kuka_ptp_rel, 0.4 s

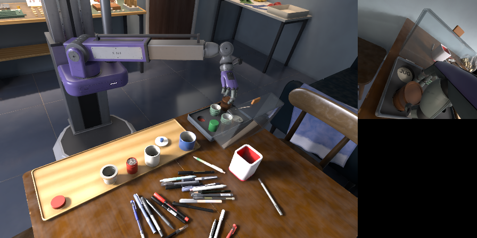R joints -49 99 247 -34 -83 66, 628 530 85, 0 0 -100, 95 -30 0, 47, tips 16 15 122, 24 77 123, 7 77 123, -8 28 65, -16 31 56. Torso joints 429. Base. Camera 1216 -217 682, -61 47 -64, 54 84 10

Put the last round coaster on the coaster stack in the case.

PTP_REL {A1 -0.12, A2 -0.67, A3 -1.0, A4 -0.07, A5 0.49, A6 0.48}
GRIP(32.0)
